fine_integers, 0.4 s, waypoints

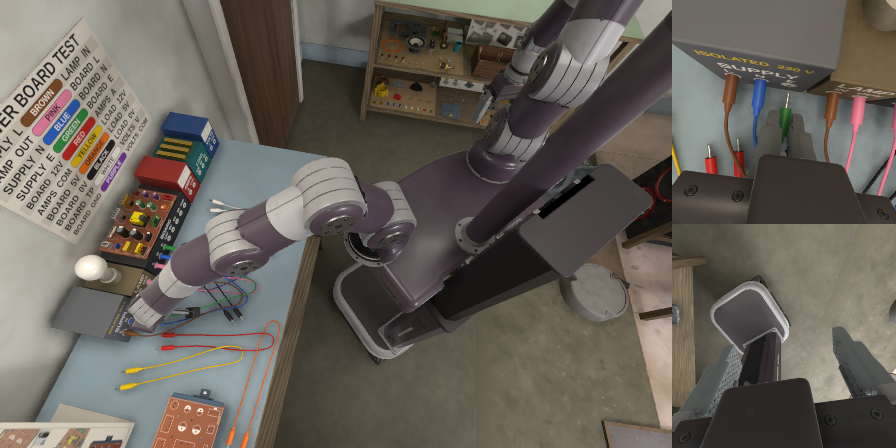R 189 -353 226, 0 0 -100, -35 -94 0, 94. L 268 717 48, 36 35 -87, 70 -72 0, 11. Base. Camera -104 428 872, 35 -27 -90, -56 -82 4
18869,-35256,22583,30884,-5543,-9,9400,26829,71687,4831,-26516,-10783,-7059,1055,0,0,0

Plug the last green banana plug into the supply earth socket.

18872,-35266,22579,30892,-5546,-18,9400,27313,72146,4786,-26518,-10784,-7057,0,-5,-6,2
